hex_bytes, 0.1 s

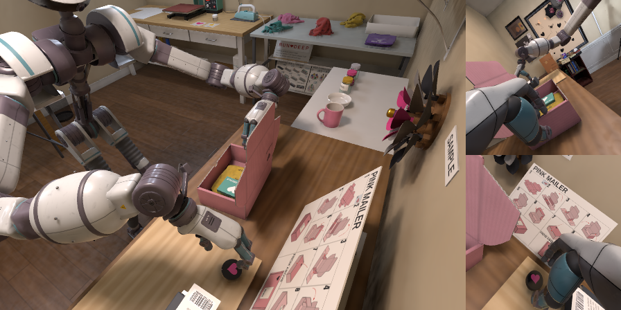R -54 598 305, 1 100 1, 93 0 -36, 72, tips 22 12 153, 30 104 155, 6 104 154. L 36 609 738, -16 93 -33, 43 37 83, 30, tips 21 -33 153, 30 -83 155, 6 -84 154. Base. Camera 698, -4 67 74, 100 6 0

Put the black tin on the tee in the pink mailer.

800800800800800800651800800800800800800800800800800800800800800800BF7800800800800800800800800800800800800
